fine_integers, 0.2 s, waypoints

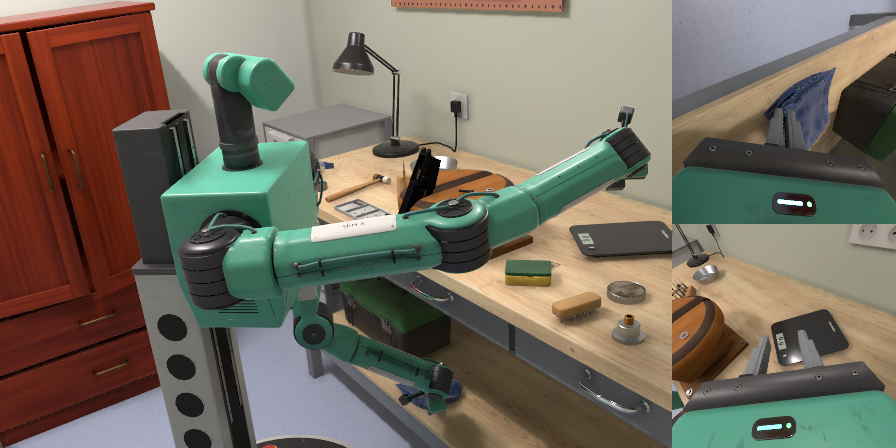R 763 207 1033, 4 86 -50, 100 -5 0, 40. L 335 430 287, -21 61 -76, -25 72 65, 5. Camera 521 -1220 1536, -22 90 -38, 98 19 -11
76256,20726,103347,-16269,-15534,-9383,3993,33454,42965,28742,4784,-28074,-10288,459

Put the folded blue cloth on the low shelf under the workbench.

76259,20738,103357,-16272,-15537,-9381,3993,34210,43489,29122,4771,-28069,-10314,508
